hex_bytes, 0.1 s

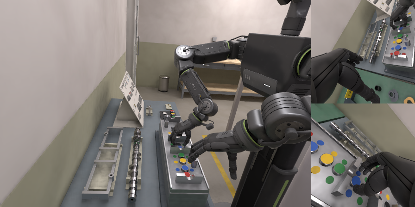R 147 468 658, 0 100 0, -100 0 -4, 32, tips 12 17 104, 21 62 105, 6 62 105, -8 33 54, -18 32 48. L 168 303 346, 0 100 0, 79 0 -61, 81, tips 13 10 103, 18 -89 104, 3 -90 105, -11 -90 102, -24 -88 86. Base. Camera 1454, 3 40 92, 100 -8 0

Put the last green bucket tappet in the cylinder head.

79F8047168008008009858008008008008008008008008008008008007FF7FA80F800800800800800800000800800800800800800800800800800800800800800800800800800
